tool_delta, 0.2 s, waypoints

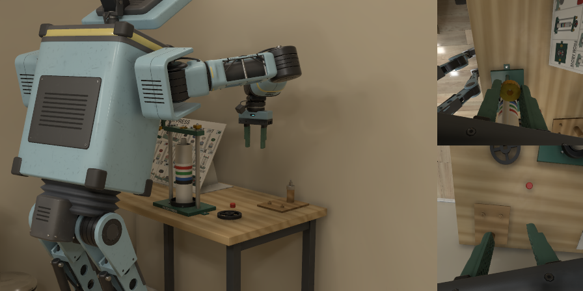R 129 340 2066, 0 100 0, -88 0 48, 48. L -223 291 2187, 0 100 0, 89 -1 45, 27. Base. Camera 570, 0 16 99, 100 0 0

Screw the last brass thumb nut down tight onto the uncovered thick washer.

R469470525500500469503 L467505461500500494473 B500500500
